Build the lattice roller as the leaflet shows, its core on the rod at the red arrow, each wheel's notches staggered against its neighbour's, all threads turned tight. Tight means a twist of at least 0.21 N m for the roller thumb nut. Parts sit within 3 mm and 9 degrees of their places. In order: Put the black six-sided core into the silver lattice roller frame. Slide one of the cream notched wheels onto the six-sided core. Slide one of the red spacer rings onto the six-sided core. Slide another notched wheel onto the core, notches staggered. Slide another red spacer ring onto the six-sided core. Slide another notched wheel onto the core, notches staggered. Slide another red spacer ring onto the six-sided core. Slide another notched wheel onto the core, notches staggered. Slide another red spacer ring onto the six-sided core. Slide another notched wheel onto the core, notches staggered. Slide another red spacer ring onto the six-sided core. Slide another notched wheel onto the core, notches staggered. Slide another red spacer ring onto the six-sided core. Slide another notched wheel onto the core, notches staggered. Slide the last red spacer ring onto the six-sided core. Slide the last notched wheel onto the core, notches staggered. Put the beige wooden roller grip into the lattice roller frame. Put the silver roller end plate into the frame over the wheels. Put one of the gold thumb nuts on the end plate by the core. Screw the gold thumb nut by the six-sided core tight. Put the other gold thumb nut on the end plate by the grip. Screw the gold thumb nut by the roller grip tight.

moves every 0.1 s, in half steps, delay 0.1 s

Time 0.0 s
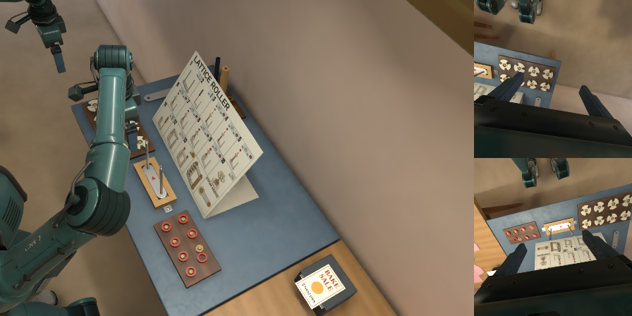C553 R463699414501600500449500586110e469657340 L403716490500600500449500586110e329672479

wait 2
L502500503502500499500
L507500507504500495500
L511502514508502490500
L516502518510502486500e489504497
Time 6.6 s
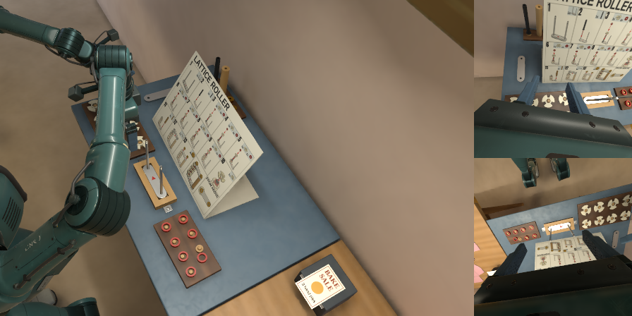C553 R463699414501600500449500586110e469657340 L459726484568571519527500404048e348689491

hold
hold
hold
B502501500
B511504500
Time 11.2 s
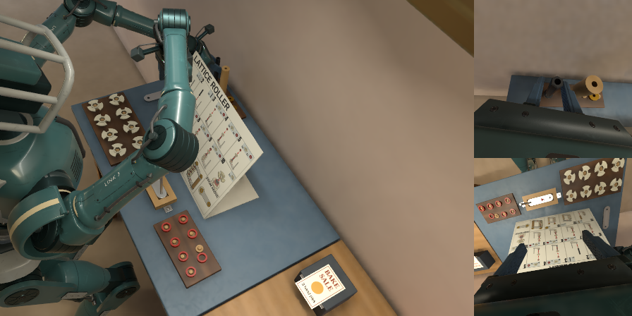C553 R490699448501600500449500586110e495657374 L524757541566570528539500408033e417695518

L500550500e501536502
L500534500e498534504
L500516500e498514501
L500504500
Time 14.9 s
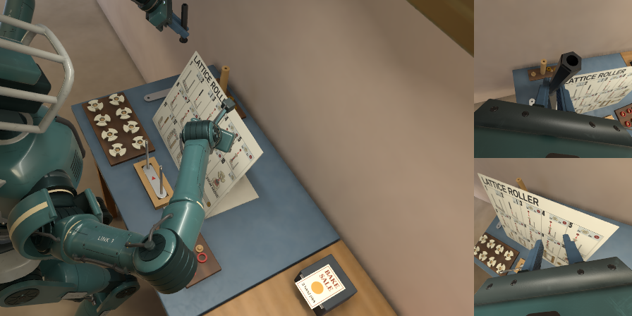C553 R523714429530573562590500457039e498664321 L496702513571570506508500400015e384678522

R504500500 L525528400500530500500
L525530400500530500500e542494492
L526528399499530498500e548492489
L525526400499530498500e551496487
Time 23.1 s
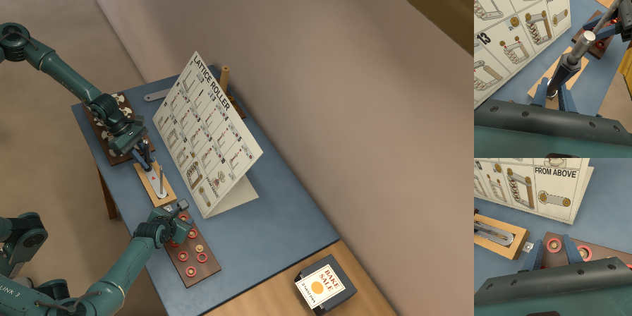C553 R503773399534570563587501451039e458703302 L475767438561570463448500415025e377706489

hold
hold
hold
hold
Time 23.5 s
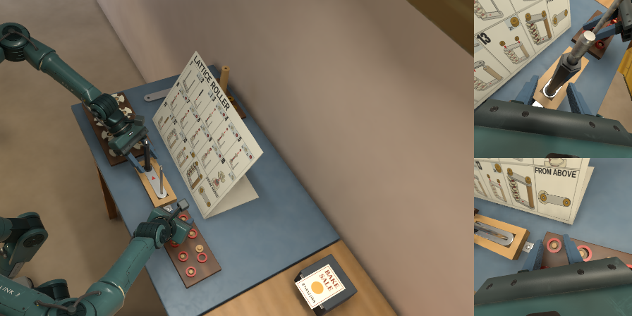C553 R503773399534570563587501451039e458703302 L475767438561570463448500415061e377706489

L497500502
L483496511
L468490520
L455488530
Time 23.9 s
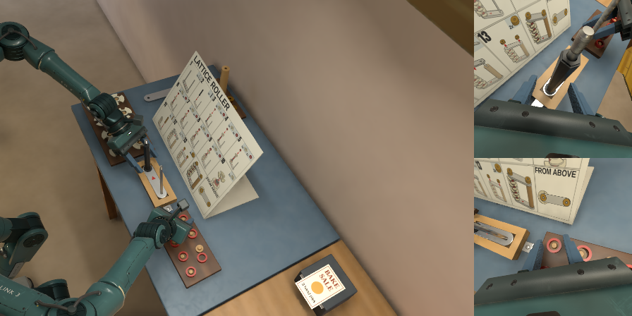C553 R503773399534570563587501451039e458703302 L474767438561570463448500415062e375706490

L450486533
L446488534500494500500
L442492536500486500500
L446498534501478502500
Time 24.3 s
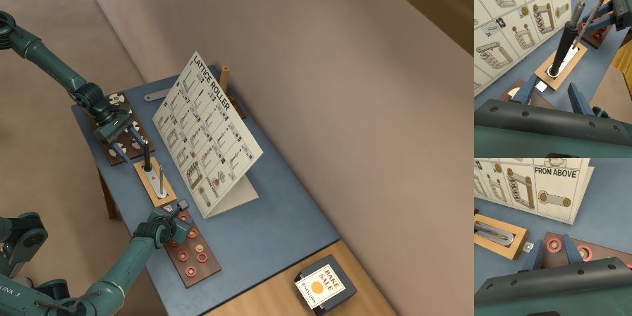C553 R503773399534570563587501451039e458703302 L463764446562570464450501414062e364702497

L452502530501474502500
L463502523498476501500
L471500518498482501500
L485500510500490500500e484498505
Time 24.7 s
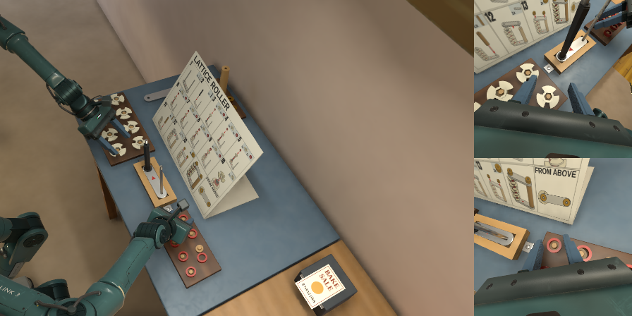C553 R503773399534570563587501451039e458703302 L452764452567570476466500406062e354700502

Re500496504 Le498496501
hold
hold
hold
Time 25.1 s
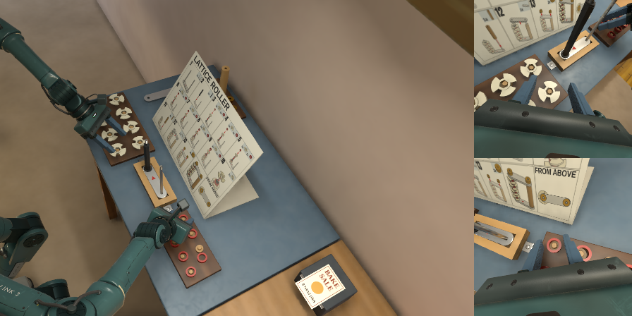C553 R503773399534570563587501451039e458702302 L450764454568570479470500405062e352700502

hold
L498516501
L496530500
L496536500
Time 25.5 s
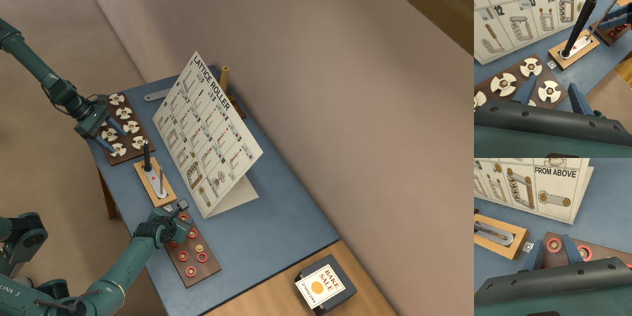C553 R503773399534570563587501451039e458702302 L450765454568570479470500405062e352701503

L498534501
L500528500
L500522500
L500512500
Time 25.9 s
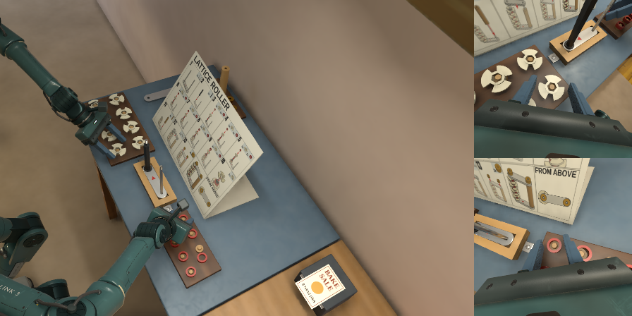C553 R503773399534570563587501451039e458702302 L449773454568570479470500405062e352707503

hold
hold
hold
L500500500501500502460
L500500500501500502460
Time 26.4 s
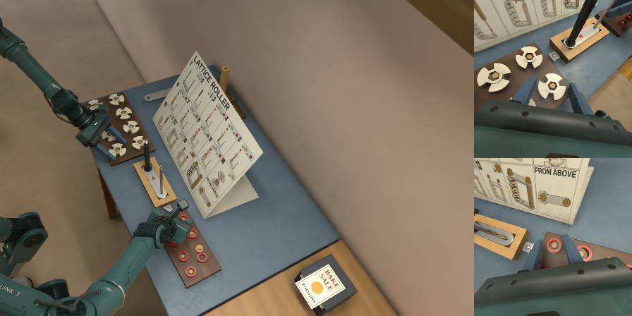C553 R503773399534570563587501451039e458702302 L449774454568570479470500405062e353708503

L500500500500500500460
L500500500500500500460
L500498500500500500490
L500478500500500500490e500478500
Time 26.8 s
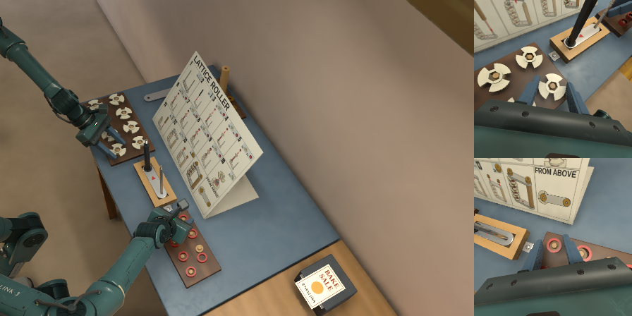C553 R503773399534570563587501451039e458702302 L449774454568570479470501405050e353707503

L503452498498498501490
L519432488500492500500
L535424481500488500500
R500500500 L547416473500484500500e542456476
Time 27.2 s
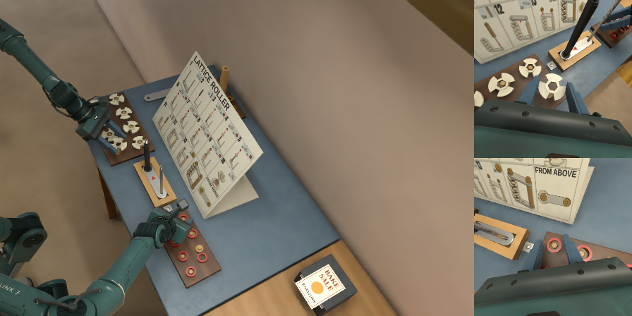C553 R503773399534570563587501451039e458701303 L452763452569570481473500404050e354702502

L550414471500482500500e549452469
L554414469500482500500e550456467
L556416470500480500500e553454460
L558422469502478499500e556456451
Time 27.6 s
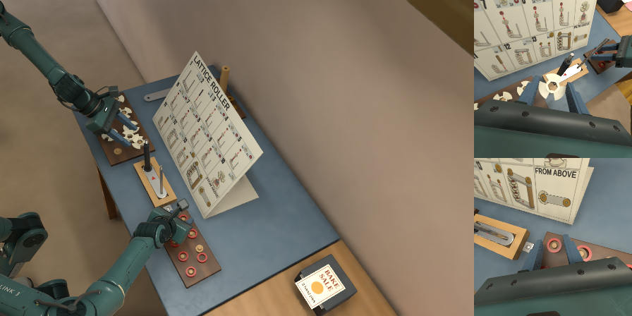C553 R503773399534570563587501451039e458702302 L464744446570570490487499401050e364692496

L557432467502480499500e554462447
L542472474500486500500
L525512484500492500500
L511520495499496498500
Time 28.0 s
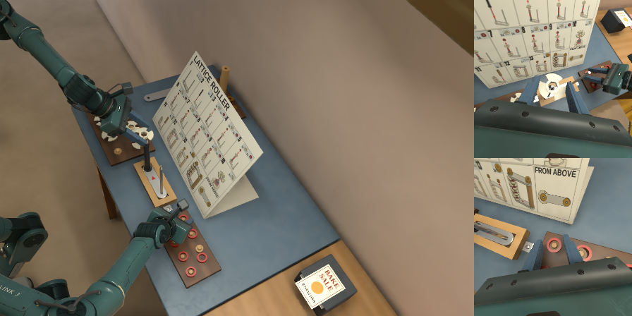C553 R503773399534570563587501451039e458702302 L474734439571571500500500400050e376685486

L503508501
hold
hold
L500518500500504500500
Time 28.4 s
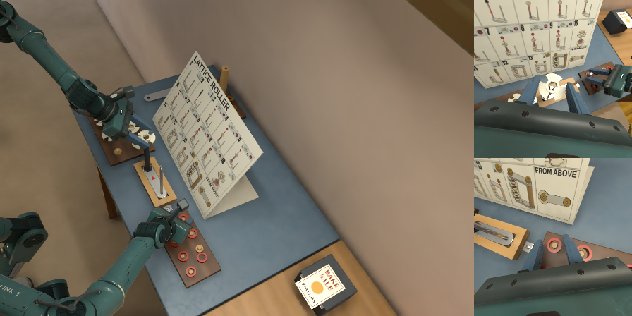C553 R503773399534570563587501451039e458702302 L475735439571570500501499400050e377686485

L498532501503508501500
L498534501
L500526500
L499526498
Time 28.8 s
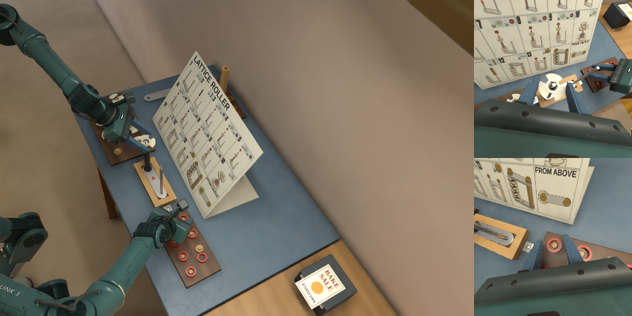C553 R503773399534570563587501451039e458702302 L475742439571570498497500400050e377689486

L500532500
L500548500e506522501
L500562500500498500500e511530498
L500570500e511538498
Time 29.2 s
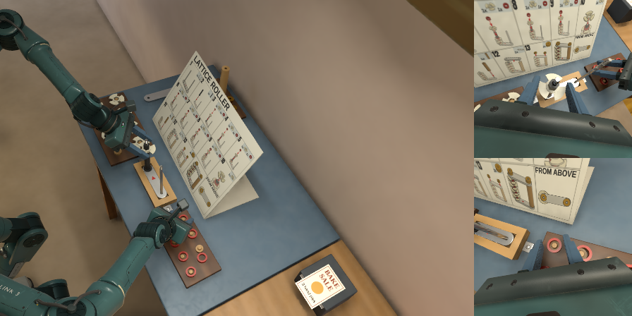C553 R503773399534570563587501451039e458702302 L475751439571570498497500400050e379693486

L500574500500498500500e509544499
L500572500499498498500e511546495
L500566500499496498500
L498552501500498500500
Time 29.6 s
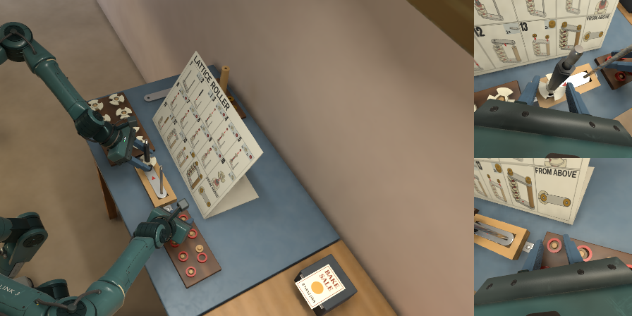C553 R503773399534570563587501451039e458702302 L475765439571570499499500400050e381702485

L500534500
L500516500
hold
hold
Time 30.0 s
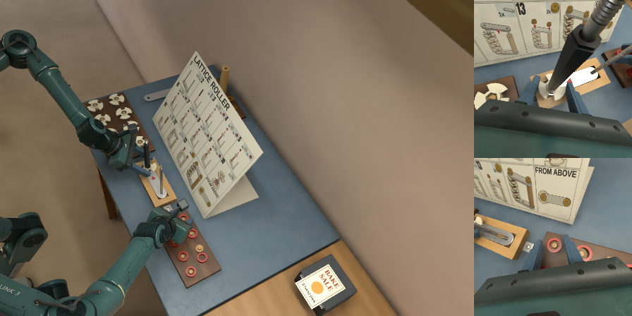C553 R503773399534570563587501451039e458702302 L475773439571570500500500400050e382708485

R500500500500500500461 L498502501501500502511
hold
L499502498
hold
hold
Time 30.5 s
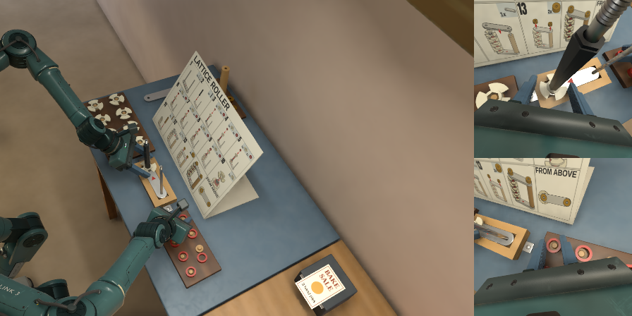C553 R503773399534570563587501451027e458702302 L475773440571570500500500400061e382708485

hold
R500488500 L488498500
R500466500 L465492501
R484446505 L446486503e469486526
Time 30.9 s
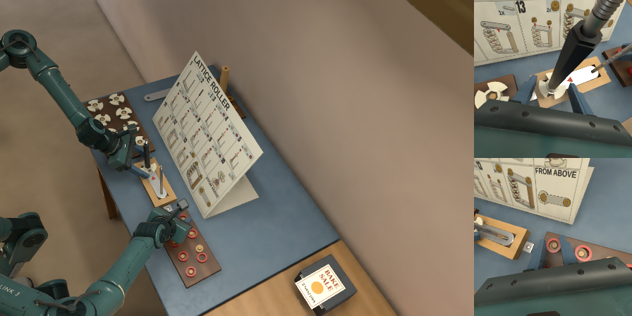C553 R503772399534570563587501451027e458702302 L474773439571571500500500400061e381708485

R458438512 L435482505499504498500
R438438518 L445484511500514500500
R426438520 L469488519498524501500
R423438527 L491492524498532501500
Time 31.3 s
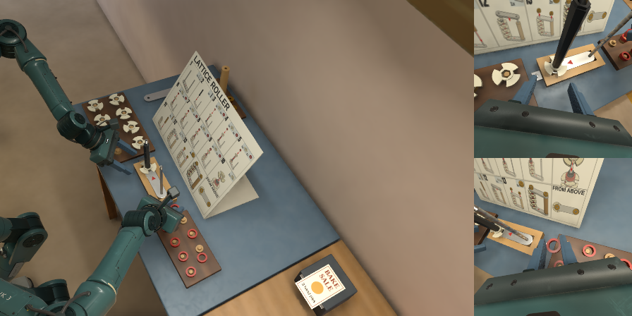C553 R495759401535570563587501451027e456697298 L461769440571570497495501400061e372705492

R425438535 L501494525501536502500e479456508
R434442546e507466531 L506496525501534502500e488452500
R451450554e512460549 L505494520498530501500e493460497
R463454561 L507494522500528500500e497464495
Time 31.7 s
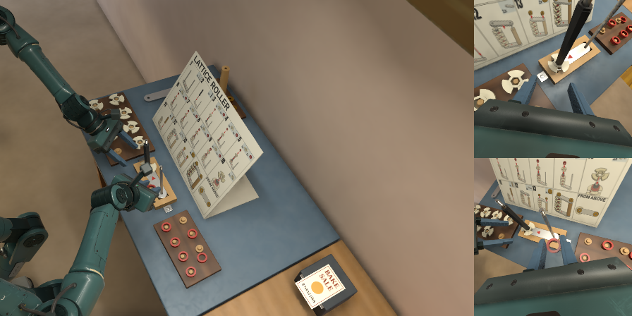C553 R479746408535570562587501451027e456692300 L460768446567571479470500405061e367697495

R475464563 L508496521502526499500e497488499
R487470562500500500500 L509494518502524499500e492520510
R494472563 L505496516500524500500
R500472575 L504496518500528500500
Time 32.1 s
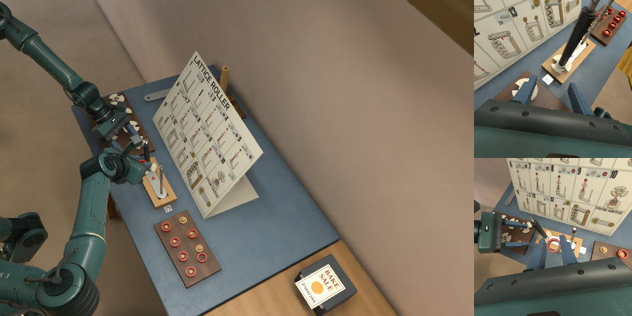C553 R472737422535570562587500451027e458685314 L462767450563570467452501412061e366695496

R503478585 L505496523500532500500
R504496571 L506496525500536500500
R503512543 L506496525500536500500
R503510520 L507494522500536500500
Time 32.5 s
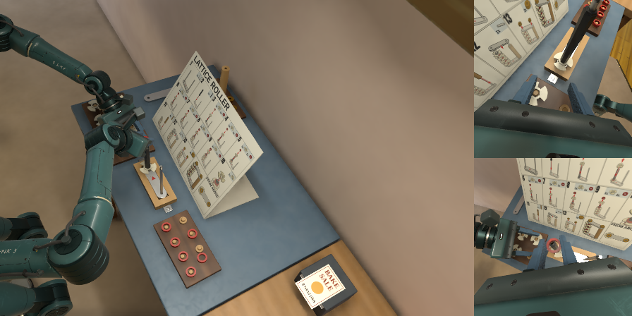C553 R472734438534571562587500451027e460682330 L463766456553571453433501425061e363708498

L508494524500534500500
L508496524500532500500
R500500500 L505496520500528500500
L502498511500518500500
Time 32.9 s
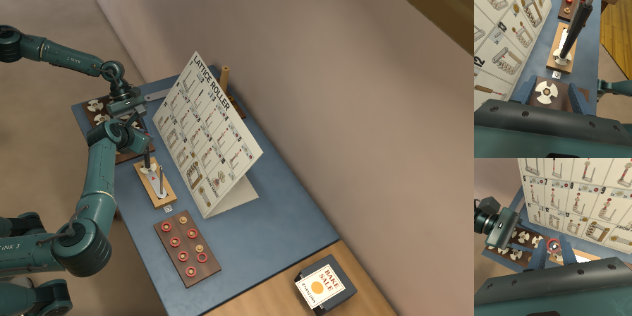C553 R473735441535570562587501451027e460683333 L464765461539571441416500445061e369714495

hold
hold
R500516500 L500516500
R502530499 L501530502
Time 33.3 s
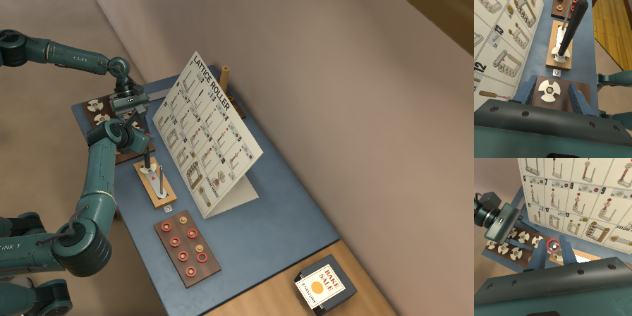C553 R473735441535570562587500451027e460683333 L464764462534571438412500452061e372715493

R500532500e502510503 L500536500
R499526498 L500534500
R499524498 L500528500
R502528499 L500522500
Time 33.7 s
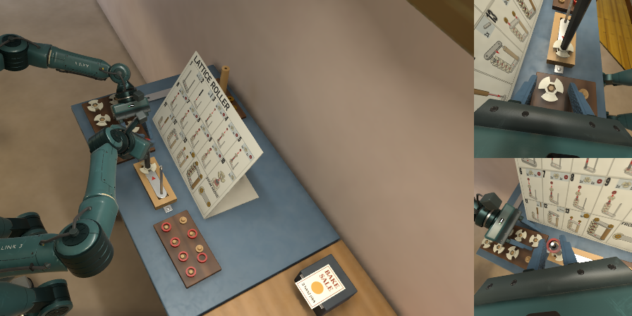C553 R473741441535570562587500451027e460686333 L464772462534571438412500452061e372719492

R501544502 L500512500
R501560502
R500568500e506534510
R499568498
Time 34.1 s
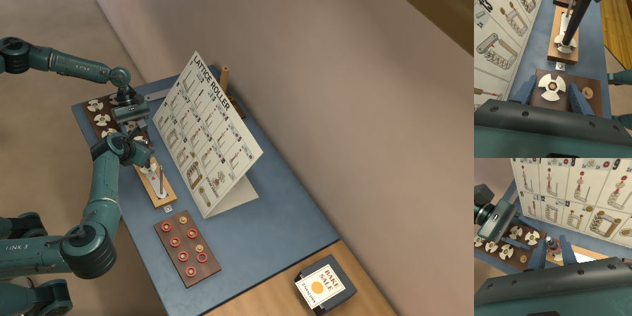C553 R473749441534570562587501451027e462692335 L464775462534571438412500452061e372720491

R500566500
R502562499
R500548500
R500532500
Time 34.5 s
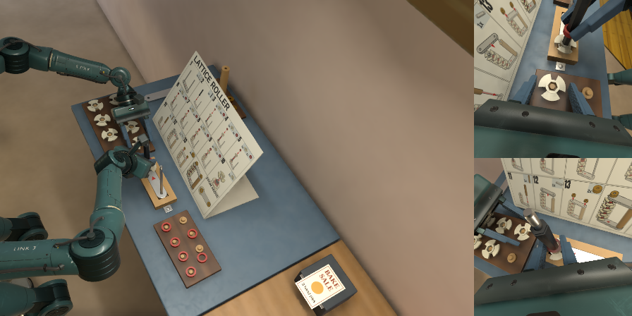C553 R473766441534570562587501451027e463701337 L464775462534571438412500452061e372720491

R500514500
hold
R500500500
hold
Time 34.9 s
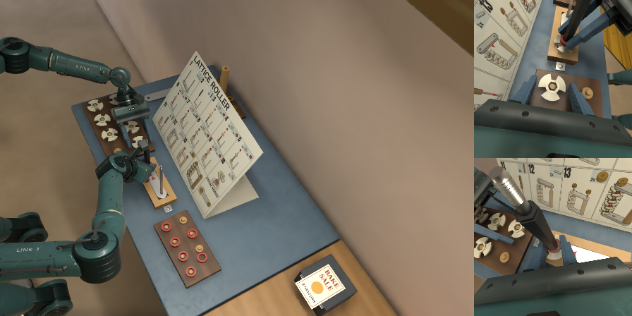C553 R473770441534570562587501451027e463704337 L464775462534571438412500452061e372720491

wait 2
R500500500500500500512 L500500500500500500460
L500500500500500500460
L500500500500500500460
L500500500500500500460
L500500500500500500490
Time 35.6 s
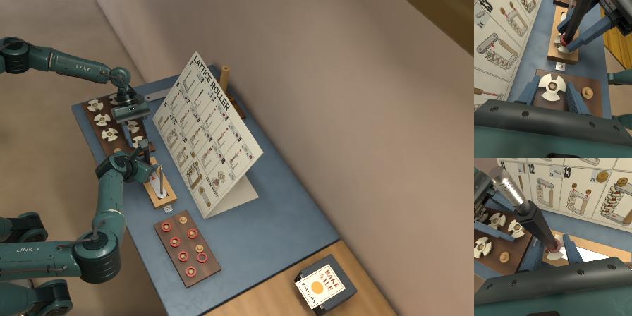C553 R473770441534570562587501451039e463704337 L464775462534571438412500452051e372720491

R492496486e500492493 L500486500500500500490
R478490464e501488471 L500466500500500500490
R471484445e500490451 L499448491501492497500
R470486434e498494436 L497440480500482500500
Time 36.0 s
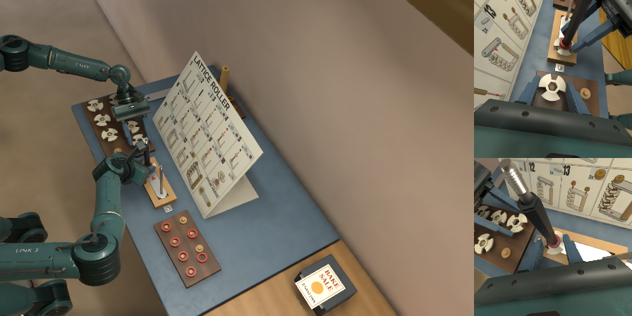C553 R471769437535570562587501451039e463702334 L464771462534571438412500452050e372718492

R492486427e493490429 L496436474500474500500
R525486419e487486411 L497436469500470500500
R548492414e481486408 L497440464498466501500e475438516
R559494414e476486412 L497440464497466499500e479430508
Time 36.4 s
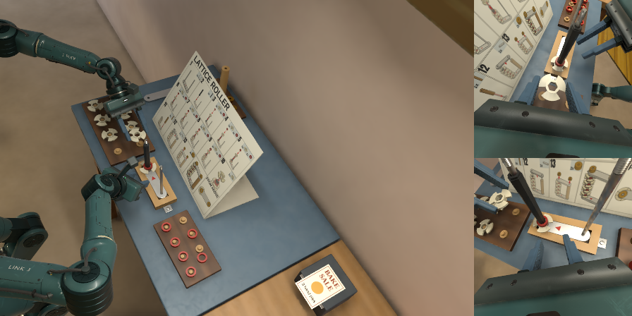C553 R470766421535570562587501451039e462700317 L464757457545571446423501437050e365709497

R563494416e471486419 L499444468500466500500e487430501
R565494415e467498421 L501448471500466500500e495428492
R559494421e467506429 L505452471500466500500
R549496432e470512441 L506458472499466503500
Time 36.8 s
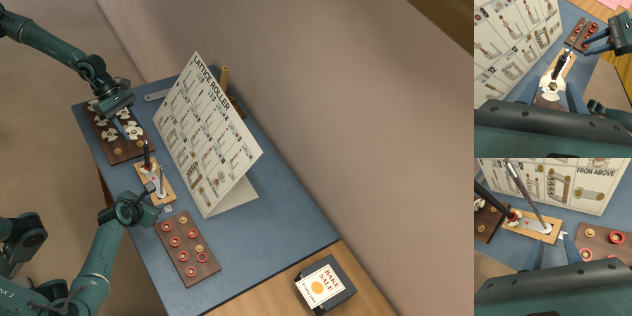C553 R482764404535570562587501451039e456698298 L464746450557570457439501421050e362693497

R535496454e481512465 L510462475498466501500
R514500482 L515468479500466500500
L519474481500464500500
R500500500 L521478485500464500500e526446446
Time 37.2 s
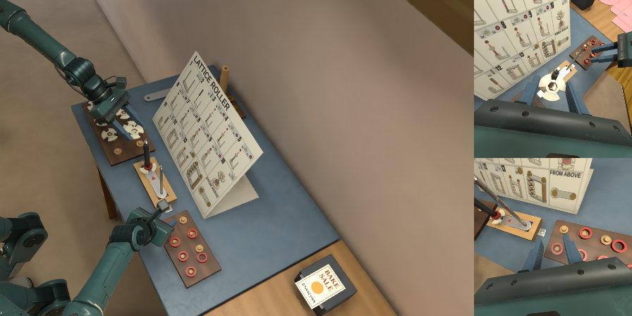C553 R492763392535570563587501451039e452700290 L467736443567570475464501407050e365675489

L525484487500466500500e527472457
L530490488500466500500e534486460
L527504490500470500500
L521520492500478500500
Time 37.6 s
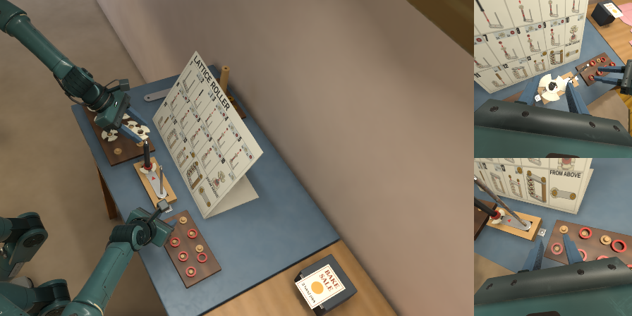C553 R492763392535570562587501451039e452700290 L472732440571570493489501401050e372667478

L512522497499488498500
hold
L500500500500498500500
hold
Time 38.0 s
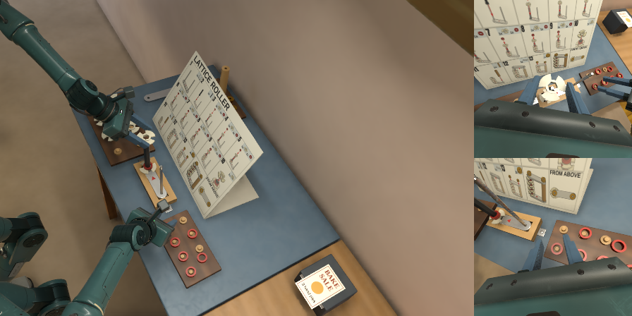C553 R492763392535570562587501451039e452700290 L475735439572570500500500400050e376667475

hold
R500510500 L500512500498502501500
R502524499 L499528498
R502532499 L499534498500502500500
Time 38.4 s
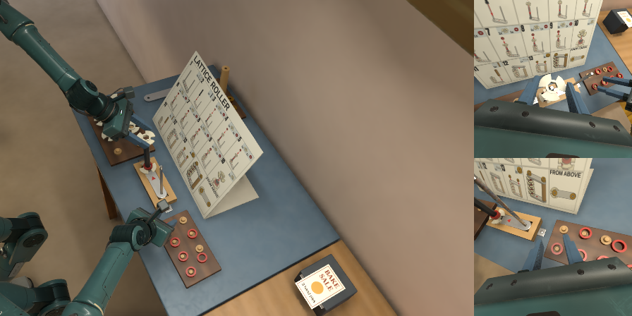C553 R492764392535570562587501451039e452701290 L475736439571570500500500400050e377668475

R500534500 L499530498
R500530500 L499532498e509512499
R502526499 L500538500
R502516499 L500552500
